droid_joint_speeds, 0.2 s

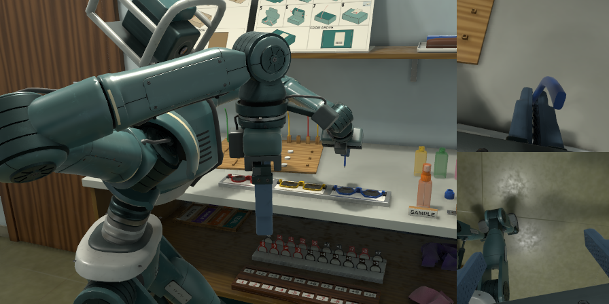R joints 36 117 -9 125 -55 100 -151, 252 -386 1087, 0 0 -100, -2 -100 0, 110. L joints 98 46 -110 102 -125 103 126, 512 359 914, 24 69 -69, 94 -33 0, 4. Torso joints 333. Base. Camera 243 -984 1365, -6 95 -31, 100 5 -5

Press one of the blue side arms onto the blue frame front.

[-0.02, 0.00, 0.03, -0.02, 0.01, 0.01, 0.00, 0.00, -0.10, -0.70, 0.03, -0.48, 0.21, 0.04, 0.19, 1.00, -0.007, 0.000, 0.000, 0.00]
